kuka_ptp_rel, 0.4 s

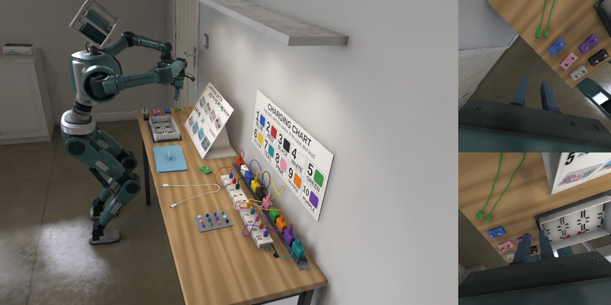R joints 101 11 -98 79 -72 90 72, 461 -6 152, -14 -2 -99, -10 -99 3, 18. L joints 114 53 -107 105 -76 88 -9, 447 248 184, 0 -1 -100, -85 -52 0, 26. Torso joints 306. Base. Camera 95 -1987 910, 30 82 -49, 95 -31 6

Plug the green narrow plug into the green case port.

R: PTP_REL {A1 -7.42, A2 -12.44, A3 1.79, A4 -22.86, A5 7.32, A6 -2.03, A7 12.88}
L: PTP_REL {A1 -0.07, A2 0.03, A3 0.00, A4 0.01, A5 -0.05, A6 -0.04, A7 -0.02}
